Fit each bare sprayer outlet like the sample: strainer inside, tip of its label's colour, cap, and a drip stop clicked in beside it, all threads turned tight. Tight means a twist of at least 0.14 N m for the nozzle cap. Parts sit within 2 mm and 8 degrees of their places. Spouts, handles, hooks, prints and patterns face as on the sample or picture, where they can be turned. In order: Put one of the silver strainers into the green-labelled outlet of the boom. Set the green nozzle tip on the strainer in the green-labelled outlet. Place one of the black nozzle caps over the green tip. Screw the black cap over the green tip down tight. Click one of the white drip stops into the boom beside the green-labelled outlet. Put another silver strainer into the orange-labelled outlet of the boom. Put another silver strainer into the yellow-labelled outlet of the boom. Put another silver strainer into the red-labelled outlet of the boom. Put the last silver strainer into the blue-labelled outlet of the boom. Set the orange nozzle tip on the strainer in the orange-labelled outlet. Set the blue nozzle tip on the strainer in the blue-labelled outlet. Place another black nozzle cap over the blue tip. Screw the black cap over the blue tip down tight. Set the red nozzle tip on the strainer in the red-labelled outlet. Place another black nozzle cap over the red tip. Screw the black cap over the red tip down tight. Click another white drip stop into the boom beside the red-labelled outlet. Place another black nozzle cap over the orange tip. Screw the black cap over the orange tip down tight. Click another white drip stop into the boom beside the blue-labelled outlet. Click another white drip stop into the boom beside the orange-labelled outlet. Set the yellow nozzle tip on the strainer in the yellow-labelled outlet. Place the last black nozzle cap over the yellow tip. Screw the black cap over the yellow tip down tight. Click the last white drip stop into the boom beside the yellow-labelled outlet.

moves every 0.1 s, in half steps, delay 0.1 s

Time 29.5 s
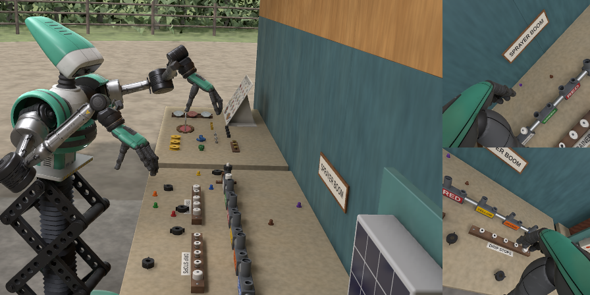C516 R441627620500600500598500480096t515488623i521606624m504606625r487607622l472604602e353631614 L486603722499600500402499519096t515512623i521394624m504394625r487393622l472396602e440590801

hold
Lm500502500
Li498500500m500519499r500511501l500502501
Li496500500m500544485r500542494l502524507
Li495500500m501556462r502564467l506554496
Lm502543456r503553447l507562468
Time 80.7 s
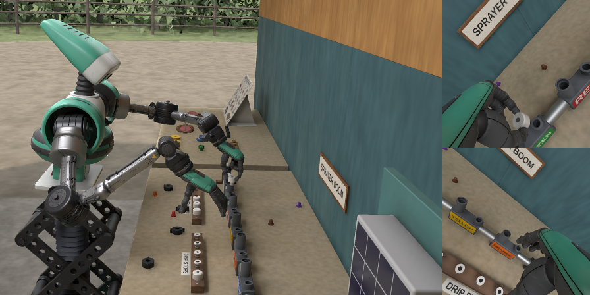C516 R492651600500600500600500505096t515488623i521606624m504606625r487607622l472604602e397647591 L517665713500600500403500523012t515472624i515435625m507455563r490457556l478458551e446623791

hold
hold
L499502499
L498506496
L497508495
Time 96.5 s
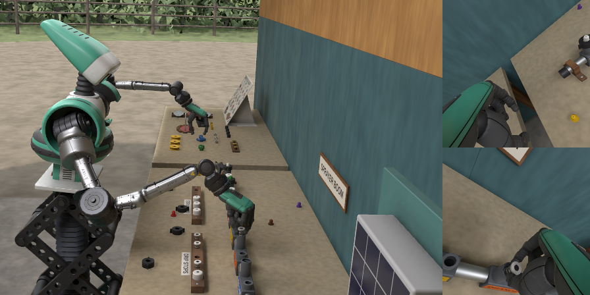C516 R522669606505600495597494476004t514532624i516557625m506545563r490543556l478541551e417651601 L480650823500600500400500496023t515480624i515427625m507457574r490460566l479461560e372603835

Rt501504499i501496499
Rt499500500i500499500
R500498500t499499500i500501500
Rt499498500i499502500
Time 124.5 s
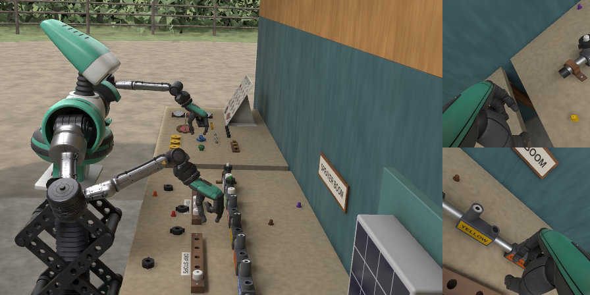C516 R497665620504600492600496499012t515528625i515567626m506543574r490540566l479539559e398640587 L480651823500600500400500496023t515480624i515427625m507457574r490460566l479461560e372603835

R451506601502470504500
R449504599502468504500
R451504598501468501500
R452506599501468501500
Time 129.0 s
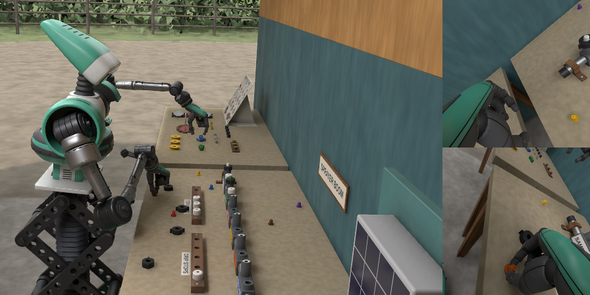C516 R443692737500600500540500592001t515534625i516557626m506543571r490540563l479539557e420671636 L480651823500600500400500496023t515480624i515427625m507457574r490460566l479461560e372603835

R500488497500502500500
R502472494500504500500m500500497r500500497l500500498
R513454479500506500500
R522442460500510500500
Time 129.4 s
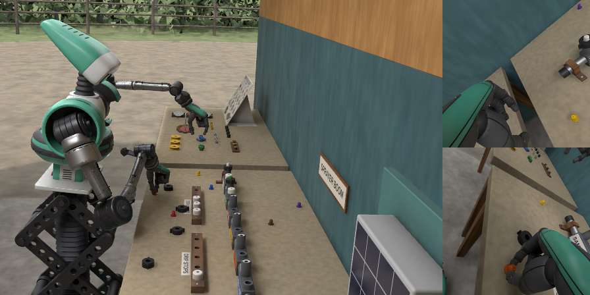C516 R443689737500600500541500591001t515534625i516557626m506544568r490540560l479539555e421671637 L480651823500600500400500496023t515480624i515427625m507457574r490460566l479461560e372603835

R536442438500514500500m500501498r500501499l500501499
R545448422500516500500
R550458413499516501500
R553466410499518501500t502510497m500500499r500501499l500501499
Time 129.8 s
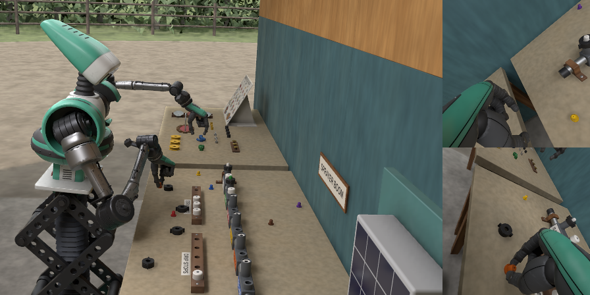C516 R450677725500600501550499587001t515534625i516557626m506544566r490541558l478540553e423668630 L480651823500600500400500496023t515480624i515427625m507457574r490460566l479461560e372603835

R554470409500520500500
R554474409499520499500
R555478407499522499500
R555480407499522501500
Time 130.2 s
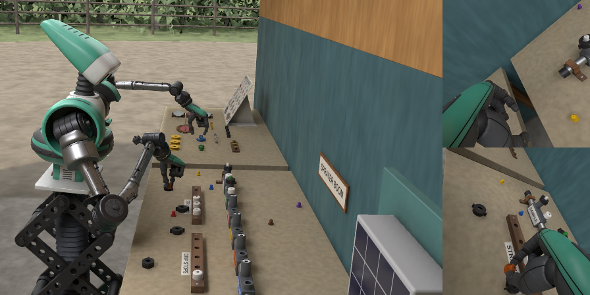C516 R461671706500600501561499579001t515534625i516557626m506545565r490542558l478541552e420662617 L480651823500600500400500496023t515480624i515427625m507457574r490460566l479461560e372603835

R555482407499522501500
R555484407500524500500
R555486407500524500500
R555488407500524500500
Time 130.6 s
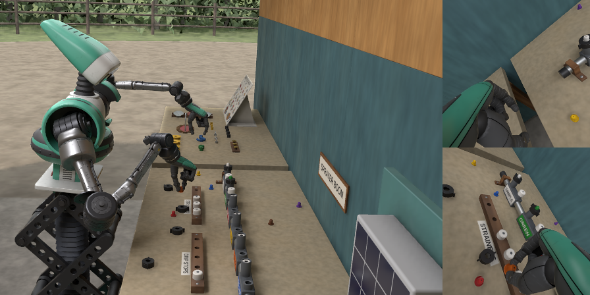C516 R472667689500600500572500570001t515534625i516557626m506545565r490542558l478541552e416656605 L480651823500600500400500496023t515480624i515427625m507457574r490460566l479461560e372603835

R557488406497524500500
R557490406499524499500
R557490406500524500500
R557492406500524500500
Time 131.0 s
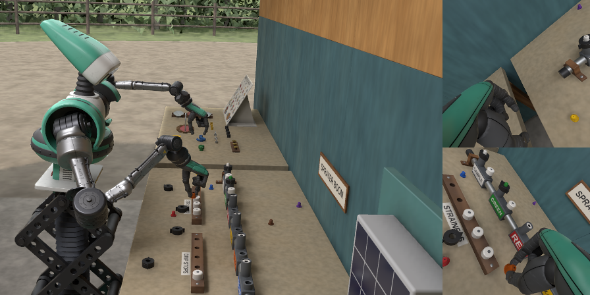C516 R485664667500600500584500554001t515534625i516557626m506545565r490542558l478541552e411650598 L480651823500600500400500496023t515480624i515427625m507457574r490460566l479461560e372603835

R557492406499524499500
R557494406499524499500
R557494406500524500500
R557494406500522500500
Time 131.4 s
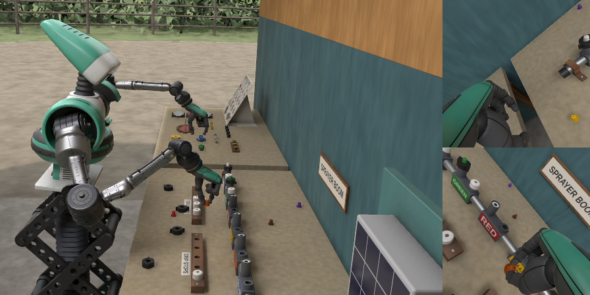C516 R497663647500600500592500539001t515534625i516557626m506545565r490542558l478541552e409646594 L480651823500600500400500496023t515480624i515427625m507457574r490460566l479461560e372603835

R557496406499522499500
R557498406499520499500
R555498407499520499500
R556500410499518499500
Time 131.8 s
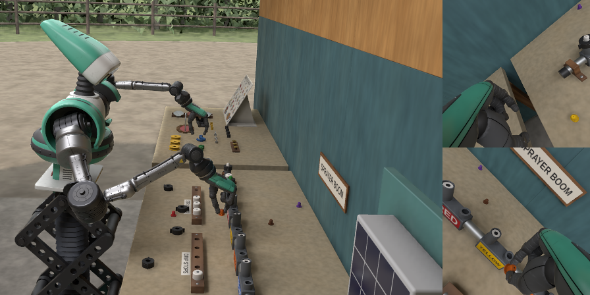C516 R509662627500600501597500524001t515534625i516557626m506545565r490542558l478541552e412644593 L480651823500600500400500496023t515480624i515427625m507457574r490460566l479461560e372603835

R550500419499516499500
R544502429500516500500
R532502446499514499500
R522502463499512499500
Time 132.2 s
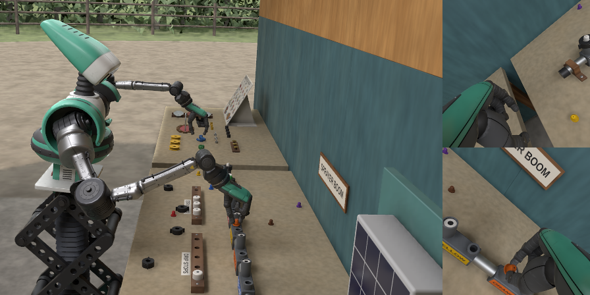C516 R519662609500600501599500511001t515534625i516557626m506545565r490542558l478541552e417642595 L480651823500600500400500496023t515480624i515427625m507457574r490460566l479461560e372603835

R512500484
hold
hold
hold
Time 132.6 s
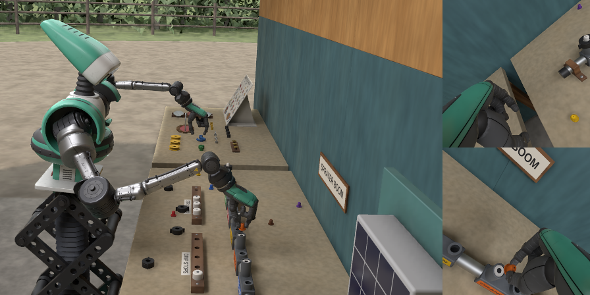C516 R522662604500600500600500506001t515534625i516557626m506545565r490542558l478541552e419641595 L480651823500600500400500496023t515480624i515427625m507457574r490460566l479461560e372603835

R499502501
R499506504
R499508507
R498508509
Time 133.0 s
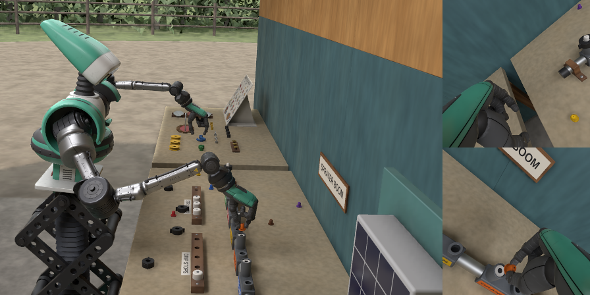C516 R522663605500600500600500506001t515534625i516557626m506545565r490542558l478541552e419641595 L480651823500600500400500496023t515480624i515427625m507457574r490460566l479461560e372603835

R499508507
R499508504
R499510504
R499510501
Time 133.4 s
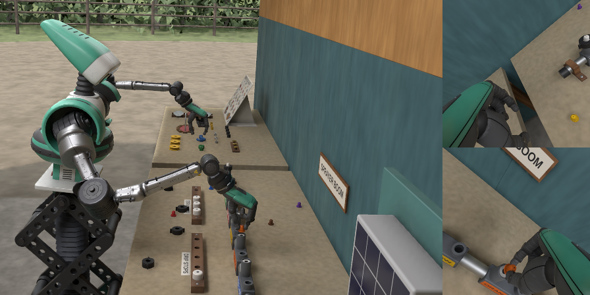C516 R522665606500600500600500506001t515534625i516557626m506545565r490542558l478541552e418642596 L480651823500600500400500496023t515480624i515427625m507457574r490460566l479461560e372603835

R500510500
R500508500
R500508500
R500510500
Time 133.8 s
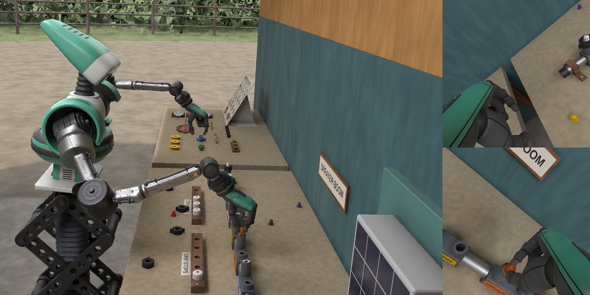C516 R522667606500600500600500506001t515534625i516557626m506545565r490542558l478541552e418643596 L480651823500600500400500496023t515480624i515427625m507457574r490460566l479461560e372603835

R500508500
hold
hold
Rt501506498i501494498
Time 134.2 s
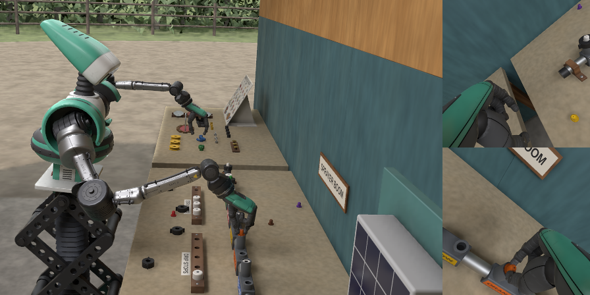C516 R522668606500600500600500506002t515534625i516558626m506545565r490542558l478541552e418643596 L480651823500600500400500496023t515480624i515427625m507457574r490460566l479461560e372603835

R500500500t500501500i500499500
R500498500t500499500i500501500
Rt500499500i500502500
R500496500t500498500i500502500
R500494500t500498500i499503500
R499482499t500493499i499507499m500500502r500500502l500500502
R499468501t500500499i499501499m500498504r500500504l500500503
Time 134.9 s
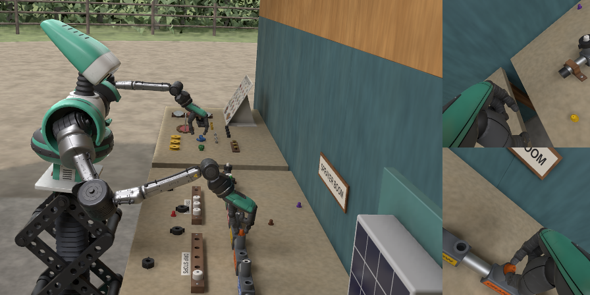C516 R522668606500600500600500506006t515532625i516560627m506545565r490542558l478541552e418643596 L480651823500600500400500496023t515480624i515427625m507457574r490460566l479461560e372603835

R497450516500498500500t500496499i499505499m500500503r500499503l501498505
R494438534499496501500t500499500m500500502
R490440563499494501500m500500502r500500502l500499502
R485448586500492500500m500500502r500500502l500500502
